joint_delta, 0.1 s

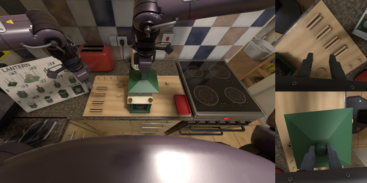R joints 133 15 -115 102 -68 38 86, 442 -27 288, 0 0 -100, -100 0 0, 24. L joints 137 54 -133 116 -75 22 -81, 433 273 224, 0 0 -100, 73 69 0, 34. Torso joints 841. Base. Head 0 57. Camera 125 2 628, 54 0 -84, 0 -100 0

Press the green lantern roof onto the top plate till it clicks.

R483501526551513472561490 L500500500500500500500500 B500500500 E501500
